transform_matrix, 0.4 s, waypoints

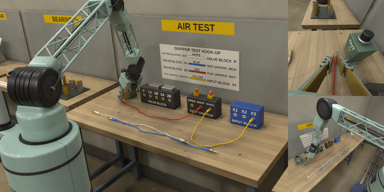R 905 442 42, 17 60 -78, 96 -28 0, 25. Base. Camera -595 -1039 909, 70 60 -38, 62 -78 -10
matrix: 0.215 0.961 0.172 0.905 0.753 -0.275 0.598 0.442 0.622 0.001 -0.783 0.042; gripper: 0.025
base: 0.000 0.000 0.000

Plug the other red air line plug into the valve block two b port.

matrix: 0.215 0.961 0.173 0.905 0.750 -0.276 0.602 0.442 0.626 0.000 -0.780 0.031
